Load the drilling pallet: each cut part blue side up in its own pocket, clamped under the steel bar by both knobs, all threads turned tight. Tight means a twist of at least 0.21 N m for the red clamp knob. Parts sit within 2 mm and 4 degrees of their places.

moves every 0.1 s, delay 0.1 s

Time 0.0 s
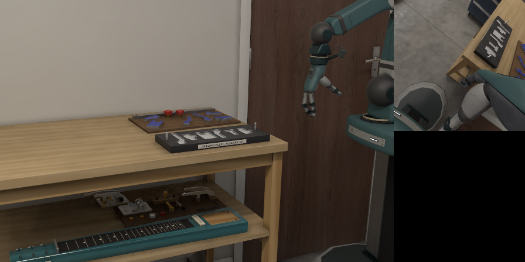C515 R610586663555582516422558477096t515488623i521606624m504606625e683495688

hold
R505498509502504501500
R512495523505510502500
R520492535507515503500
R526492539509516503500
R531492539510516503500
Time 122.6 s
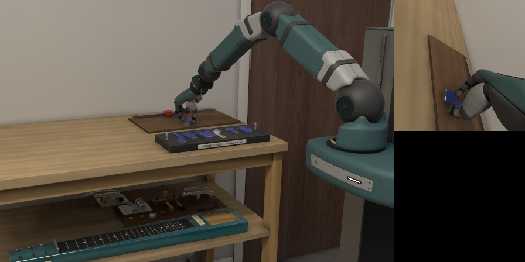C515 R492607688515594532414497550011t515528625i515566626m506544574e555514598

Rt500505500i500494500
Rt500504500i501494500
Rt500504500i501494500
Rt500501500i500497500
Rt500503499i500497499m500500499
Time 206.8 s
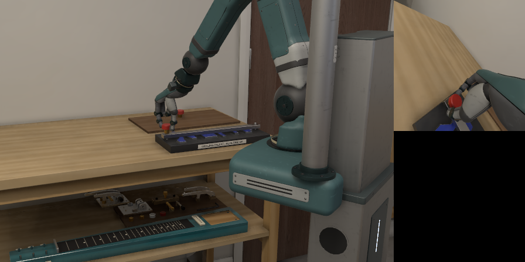C515 R476596622500600500430501572021t510521625i522569625m506544569e541479561

Rt491509499i507492499
Rt501510500i500491499
Rt507510499i495490498
Rt508506500i495493499
Ri495495499
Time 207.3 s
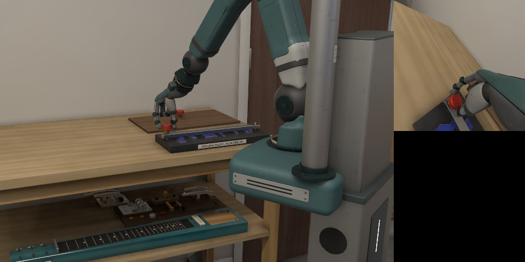C515 R476596622500600500430501572005t499531625i531558625m506544569e541479561

Rt508504500i495496498
Rt510503500i494496498
Rt511503499i493497498
Rt513504499i492497498
Rt513505499i491496498
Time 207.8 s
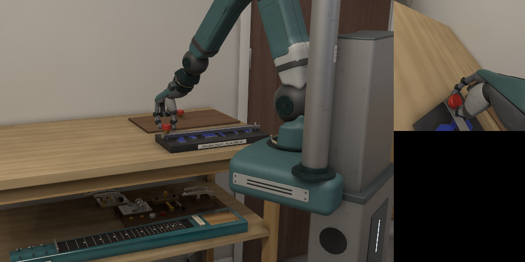C515 R476596622500600500430500572011t504527625i526562625m506544569e541479561

Rt512507498i492494498
Rt511508498
Rt507501500i497500500
Rt505498500i498503500
Rt504496500i499505500
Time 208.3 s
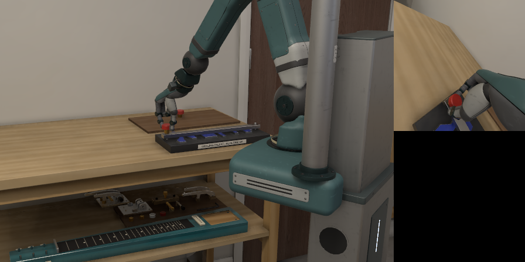C515 R476596622500600500430500572017t515523625i516566625m506544569e541479561

Rt499497499i501504499
Rt490499500i508501500
Rt483504500i515496500
Rt482508500i517492500
Rt488509500i510492500
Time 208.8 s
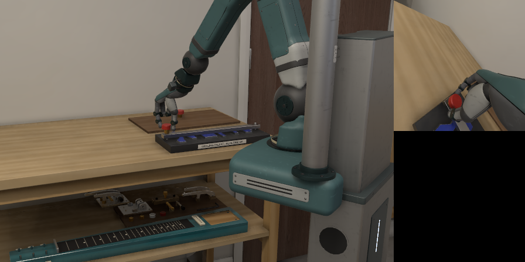C515 R476596622500600500430501572019t505521625i526568625m506544569e541479561

Rt497510500i502491499
Rt505510499i496491498
Rt508510499i495491498
Rt508505500i496494499
Rt508504500i495495499
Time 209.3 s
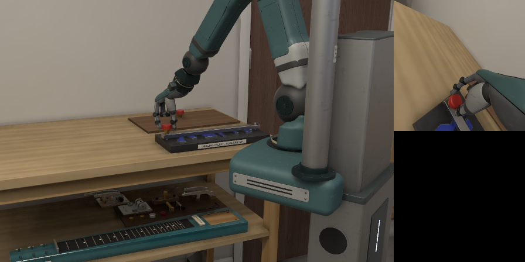C515 R476596622500600500430501572005t499531625i531558625m506544569e541479561

Rt509503500i494496498
Rt511503499i493497498
Rt512504499i492497498
Rt513505499i492496498
Rt513506499i492495498
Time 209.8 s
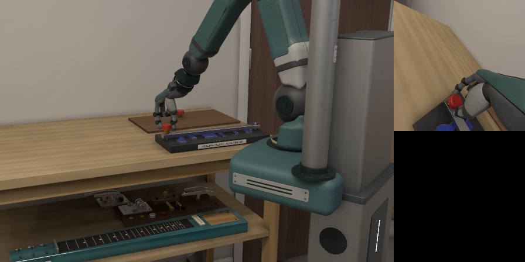C515 R476596622500600500430500572012t505526625i524563625m506544569e541479561

Rt512507498i494494498
hold
Rt506499500i498502500
Rt504497500i499505500
Rt502496500
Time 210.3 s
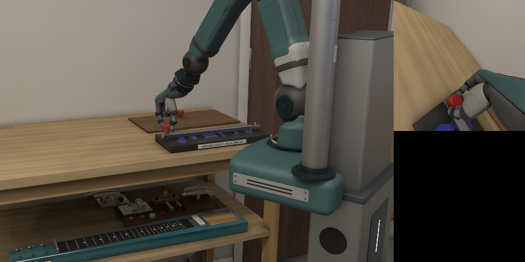C515 R476596622500600500430500572017t516523625i515566625m506544569e541479561

Rt494498499i505503499
Rt486501500i513498500
Rt482507500i517494500
Rt485509500i513492500
Rt493510499i505491499
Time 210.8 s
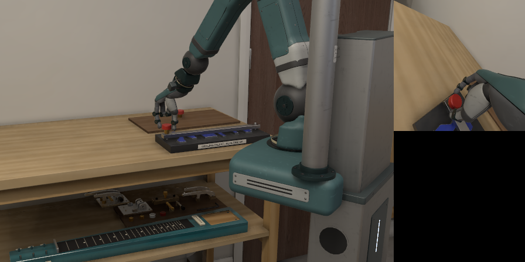C515 R476596622500600500430501572017t502523625i530566625m506544569e541479561

Rt502510500i498491499
Rt507509499i495491498
Rt508506500
Rt508504500i495495498
Rt508503500i494496498
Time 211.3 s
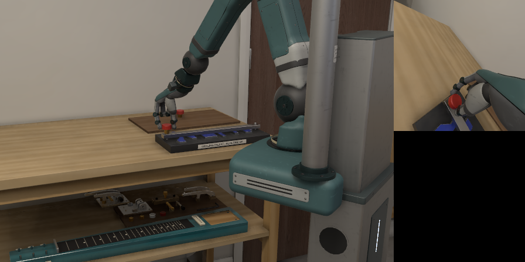C515 R476596622500600500430501572006t500530625i531559625m506544569e541479561

Rt509503499i493496498
Rt511504499i493496498
Rt512504499i492496498
Rt512506499i492495498
Rt512507498i493494498
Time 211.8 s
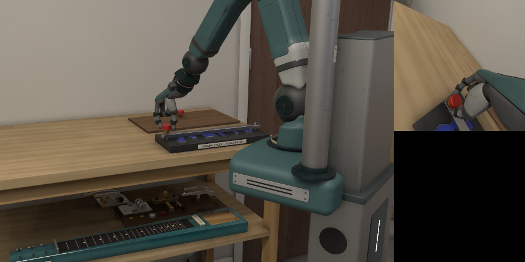C515 R476596622500600500430500572014t508525625i522564625m506544569e541479561

Rt510508498
Rt506500500i497501500
R500500500t504497500i498504500
Rt503496500i499505500
Rt498497500i502503500
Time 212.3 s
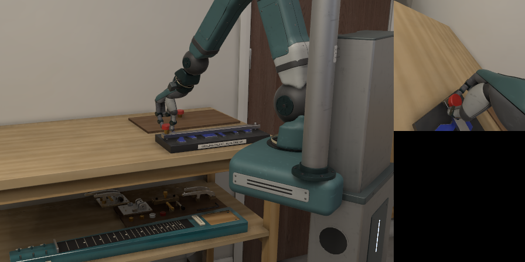C515 R476596622500600500430500572019t516522625i515567625m506544569e541479561

Rt489500500i510500500
Rt483505500i516495500
Rt483509500i516492500
Rt490509499i509492499
Rt499510499i501491499
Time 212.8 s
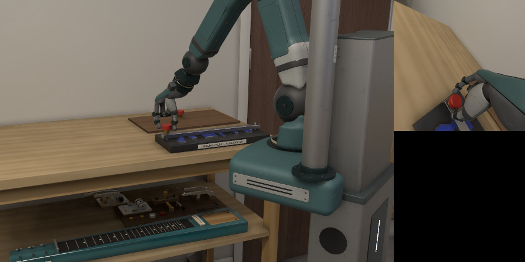C515 R476596622500600500430501572014t499525625i532564626m506544569e541479561

Rt505510499i495491498
Rt507508499i494491498
Rt507504500i495495498
Rt508503500i495495498
Rt509503500i494496498
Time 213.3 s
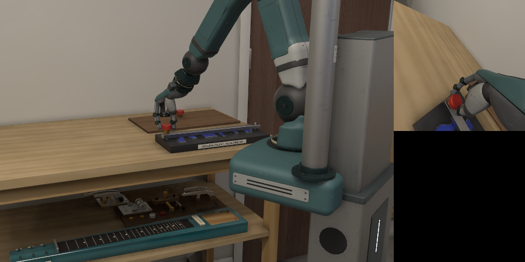C515 R476596622500600500430501572005t500531624i530559625m506544569e541479561

Rt511503499i493497498
Rt512503499i492496498
Rt513505499i492495498
Rt512506499i492494498
Rt511508498
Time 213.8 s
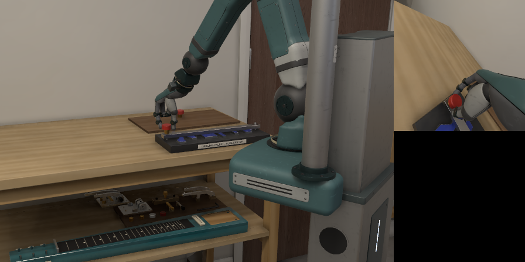C515 R476596623500600500430501572014t509524625i521564625m506544569e541479561

Rt510509498i497493498
Rt506499500i498502500
Rt504496500i498505500
Rt501496500i500505500
Rt493498500i507502500
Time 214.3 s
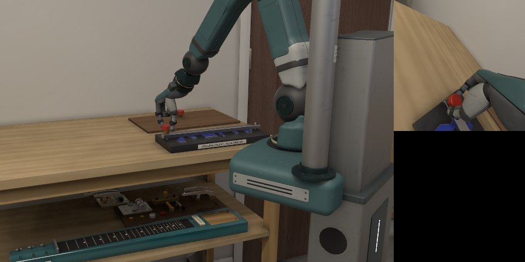C515 R476596622500600500430501572020t517521625i515568625m506544569e541479561

Rt485503500i514497500
Rt481507500i517493500
Rt487509500i512492500
Rt495510499i504492499
Rt503510499i497491498
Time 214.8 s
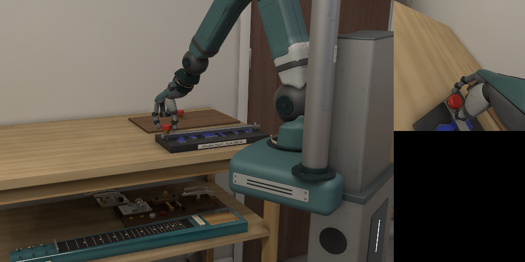C515 R476596622500600500430501572012t498526625i533563626m506544569e541479561

Rt507510499i495490498
Rt508505500i496494499
Ri495495498
R501500500t508502500i494496498
Rt510502500i493497498
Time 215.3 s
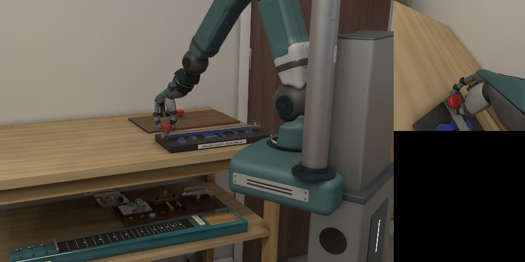C515 R476596623500600500430500572005t501531624i530559625m506544569e541479561

R500500500t511502499i492497498
Rt513503499i492496498
Rt513505499i492494498
Rt512507498i493493498
Rt511508498i496493498
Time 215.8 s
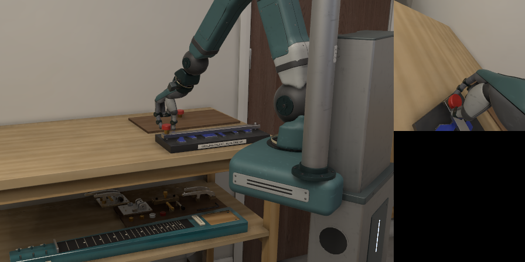C515 R476596623500600500430501572015t510524625i519565625m506544569e541479561

Rt506500500i497501500
Rt505497500i499504500
Rt503496500i499505500
Rt497497500i504503500
Rt487501500i511500500
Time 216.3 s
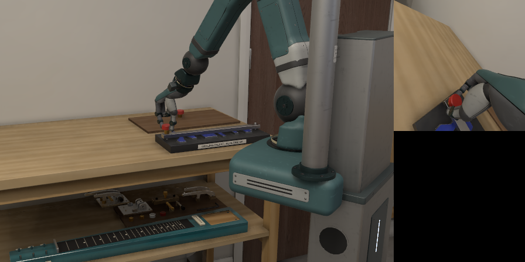C515 R476596622500600500430501572021t518520625i515569625m506544569e541479561

Rt482506500i517494500
R501500500t483509500i515492500
Rt492509499i508492499
Rt501510499i500491498
Rt507510499i495490498
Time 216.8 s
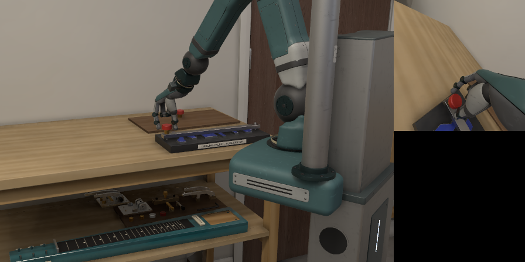C515 R476596622500600500430501572009t498528625i533561625m506544569e541479561

Rt508506500i495493499
Ri494494499
Rt508504500i494495498
Rt509503500i493496498
Rt511503499i493496497
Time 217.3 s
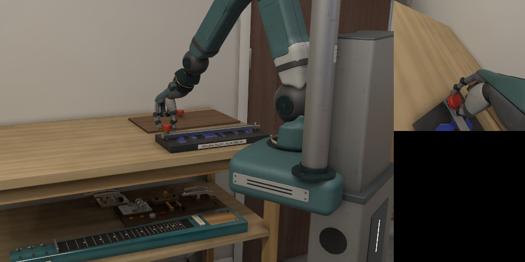C515 R476596622500600500430500572008t501529625i529560625m506544569e541479561

R500500500t513504499i492496498
Rt513505498i492495497
Rt513507499i492494498
Rt511508498
Rt507500500i496500500
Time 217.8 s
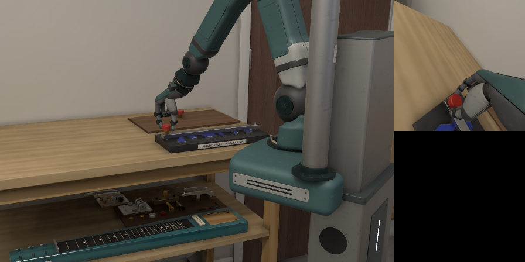C515 R476596622500600500430501572016t512524625i518565625m506544569e541479561

Rt504498500i498502500
Rt503496500i498504500
R500500500t499497500i501503500
Rt491499500i508501500
Rt484504500i516496500
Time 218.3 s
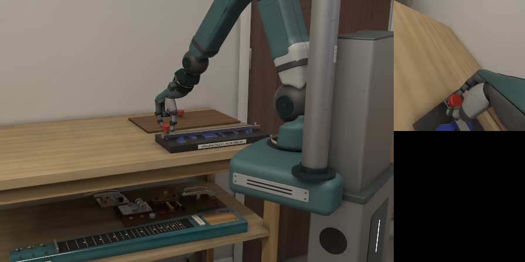C515 R476596622500600500430501572021t516520625i515569625m506544569e541479561

Rt482508500i517493500
Rt488509499i510492499
Rt497509499i502491499
Rt505510499i496491498
Rt507509499i495491498
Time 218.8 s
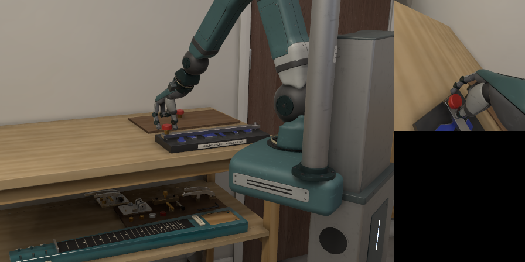C515 R476596622500600500430501572007t498530624i532560625m506544569e541479561

Rt508505500i496494498
Rt508504500i495495498
Rt509503500i494496498
Rt511503499i493497498
Rt512504499i492496498
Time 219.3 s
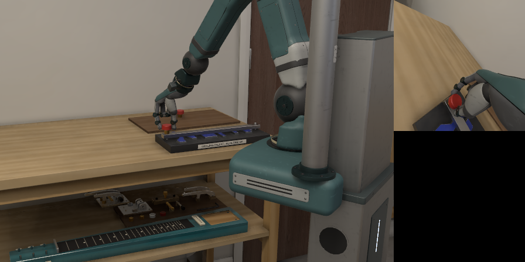C515 R476596622500600500430501572010t502528624i528561625m506544569e541479561

Rt513505499i491496498
Rt513506499i492494498
Rt512508498i493493498
Rt510509498
Rt506499500i498501500
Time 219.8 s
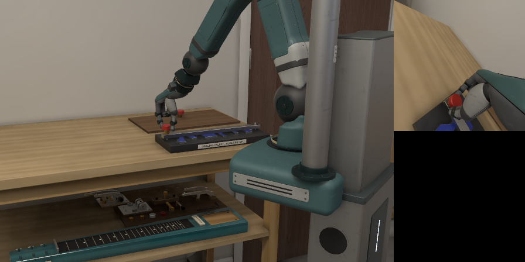C515 R476596622500600500430500572016t514524625i515565625m506544569e541479561

Rt504496500i500504500
Rt502496500
Rt494498500i505502500
Rt486502500i513498500
Rt481507500i517494500
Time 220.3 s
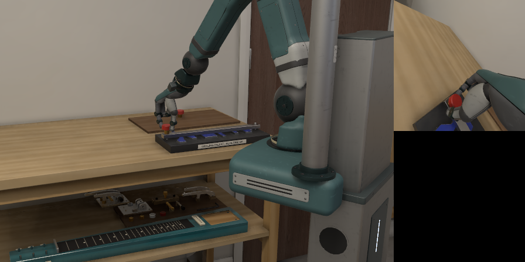C515 R476596622500600500430501572021t511520625i520569625m506544569e541479561

Rt485509500i513492500
Rt493509499i505492499
Rt502510499i498491498
Rt507510499i495491498
Rt508505500
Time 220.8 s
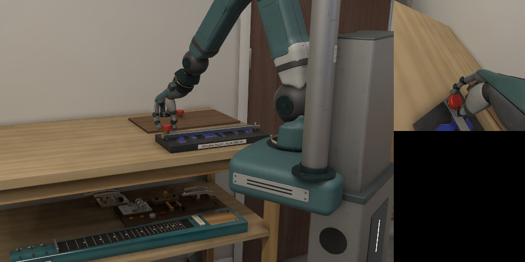C515 R476596622500600500430501572005t499531624i531559625m506544569e541479561

Ri495495499
Rt508503500i494496498
Rt510503500i493496498
Rt512503499i493496498
Rt513504499i492496498
Rt514505499i492495498
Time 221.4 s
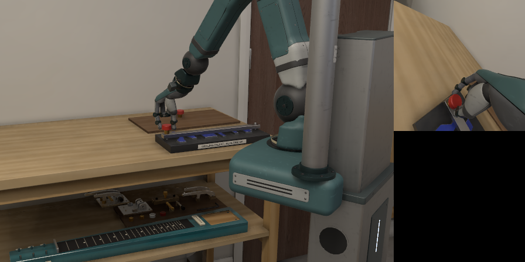C515 R476596622500600500430500572012t504526625i525563626m506544569e541479561

Rt513507498i493494497
Rt511508498i495493498
Rt507500500i497500500
Rt504497500i498503500
Rt503496500i499504500
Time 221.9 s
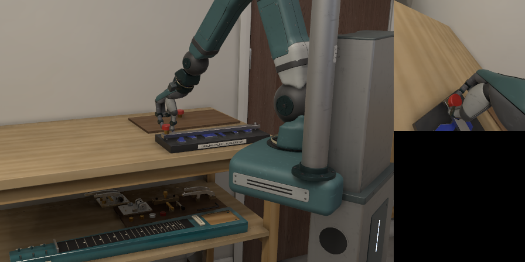C515 R476596622500600500430500572017t515523625i515566625m506544569e541479561

Rt498497500i503503500
Rt489500500i510500500
Rt483505500i516495500
Rt483509500i516492500
Rt490509499i509492499
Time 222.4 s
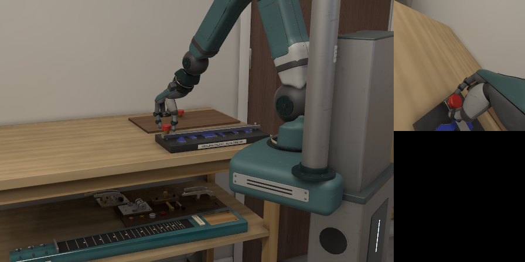C515 R476596622500600500430501572018t504522625i527567626m506544569e541479561

Rt499510500i501491499
Rt505510499i495491498
Rt507509499i495491498
Rt507505500i495494499
R500500501t508504500i495495498
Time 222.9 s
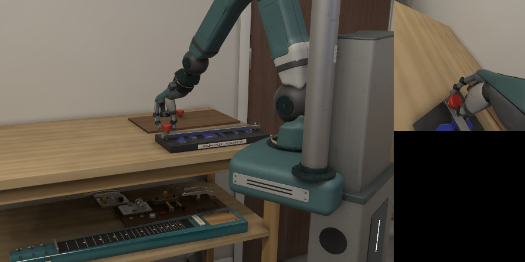C515 R476596622500600500430501572005t500531624i531558625m506544569e541479561

Rt509503500i493496498
Rt511503499i493497497
Rt512504499i492497498
Rt513505498i492496498
Rt513507498i492494498
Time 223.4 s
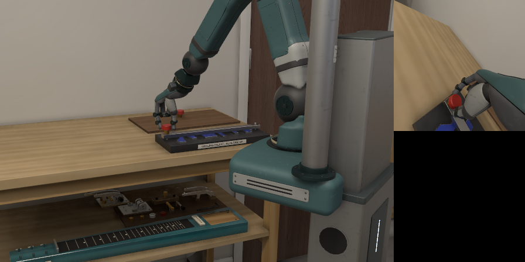C515 R476596623500600500430501572013t506525625i524563625m506544569e541479561

R500500499t511508498i494493498
Rt509509498
Rt505499500i498502500
Rt504496500i499505500
Rt500496500i500504500
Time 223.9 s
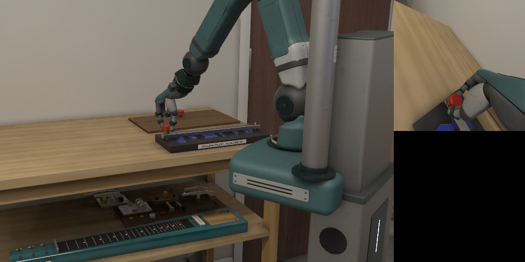C515 R476596622500600500430500572018t516522625i515566625m506544569e541479561

Rt493498500i507502500
Rt485503500i514497500
Rt481508500i517493500
Rt486509500i511492500
R501500501t495510499i504492499
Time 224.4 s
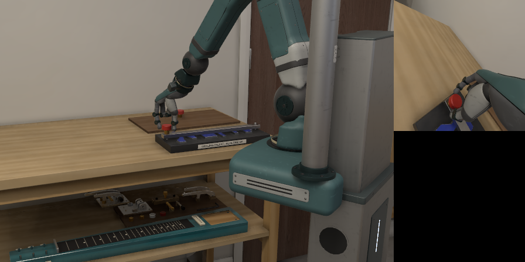C515 R476596622500600500430501572016t501524625i530565626m506544569e541479561

Rt504510499i497491498
Rt507510499i495491498
Rt507504500
Rt507503500i495494498
Rt508503500i494495498
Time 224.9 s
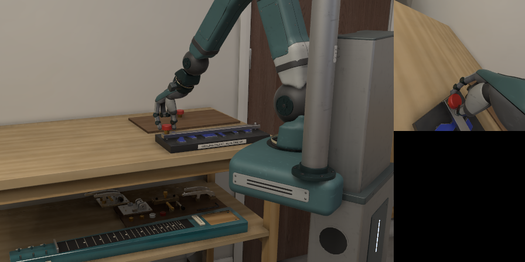C515 R476596623500600500430500572006t500531624i531559625m506544569e541479561

Rt510503500i493496498
R500500500t512503499i492496498
Rt513504499i491496498
Rt514505498i492495497
Rt512507498i493493497
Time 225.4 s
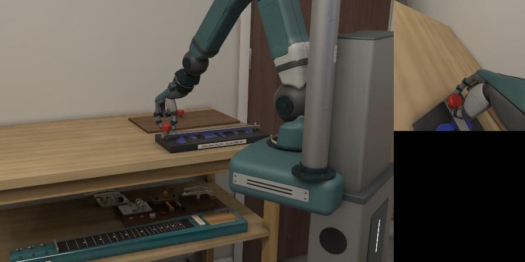C515 R476596623500600500430500572015t509525625i520565625m506544569e541479561

Rt510508498i496493498
Rt506500500i497501500
Rt505497500i499504500
Rt503496500i499504500
Rt497497500i504503500
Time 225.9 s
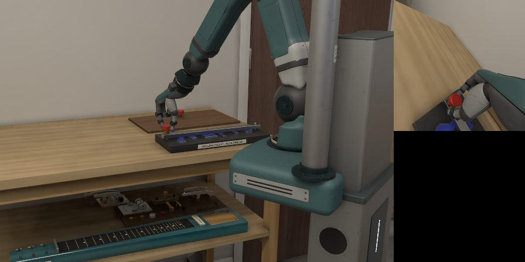C515 R476596622500600500430501572020t517521625i515568625m506544569e541479561

Rt488501500i512499500
R500500500t482506500i517494500
Rt484509500i515492500
Rt492509500i507492500
Rt501509500i500491499
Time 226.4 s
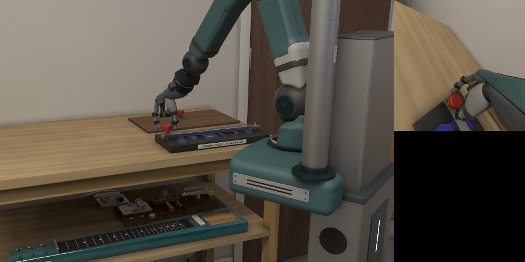C515 R476596622500600500430501572009t498528625i533561625m506544569e541479561

Rt506510499i495490498
Rt508506500i495493498
Ri495495498
Rt508504500i494496498
Rt509503499i493496498
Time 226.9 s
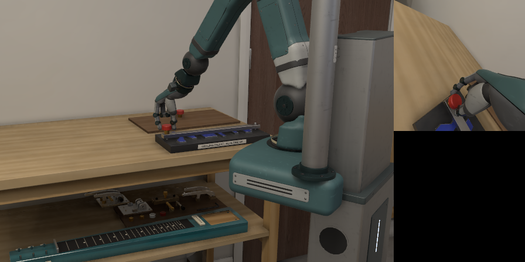C515 R476596622500600500430501572007t501530625i530559625m506544569e541479561

Rt511503499i493497498
Rt512504499i492496498
Rt513505499i492495498
Rt512507498i492494498
Rt511508498
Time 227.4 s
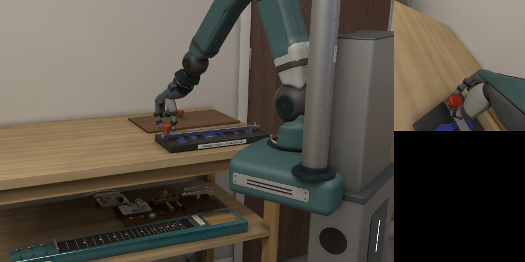C515 R476596622500600500430500572016t511524625i519565625m506544569e541479561

Rt507501500i496500500
Rt505499500i499503500
Rt503497500i499505500
Rt499497499i502504499
Rt491499499i508501499
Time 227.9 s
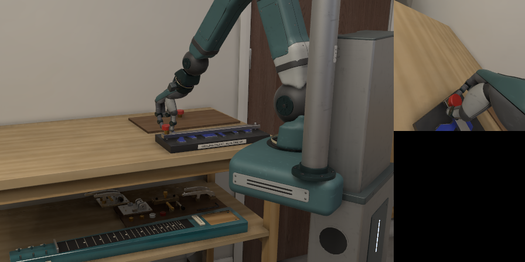C515 R476596622500600500430501572021t517521625i515569625m506544569e541479561

Rt484504500i515496500
Rt482508500i516492500
Rt488509500i510492500
Rt497509500i503491499
Rt504510500i496491499
